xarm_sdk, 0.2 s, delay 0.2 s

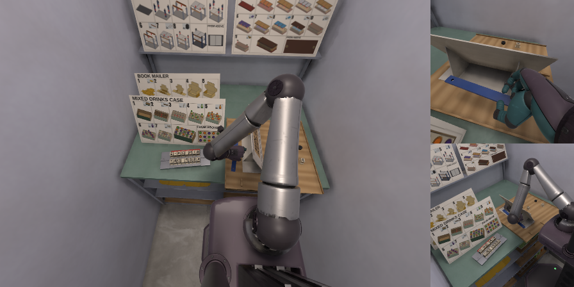R 451 66 106, 54 -3 -84, -6 -100 0, 9, tips 18 30 107, 18 62 108, 7 45 63, -10 42 56, -22 42 51. Base. Head 3 57. Camera 12 158 842, 54 3 -84, 5 -100 0
arm.set_servo_cartesian([451.1, 65.9, 106.1, -180.0, -32.5, -3.6])
arm.set_gripper_position(78)
arm.move_thumb(18.0, 29.7, 107.1)
arm.move_index(17.8, 62.1, 107.7)
arm.move_middle(6.6, 44.9, 62.8)
arm.move_ring(-10.1, 42.1, 56.0)
arm.move_little(-21.8, 41.5, 50.7)
base.move(0.0, 0.0, 0.0)
head.move(2.8, 57.3)

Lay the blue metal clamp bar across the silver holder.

arm.set_servo_cartesian([446.7, 69.2, 109.3, -180.0, -32.9, -2.0])
arm.set_gripper_position(0)
arm.move_thumb(17.9, 35.8, 103.7)
arm.move_index(19.2, 54.5, 103.8)
arm.move_middle(6.6, 44.7, 63.2)
arm.move_ring(-10.6, 41.6, 56.7)
arm.move_little(-21.4, 41.5, 50.6)
base.move(-0.1, 0.2, 0.0)
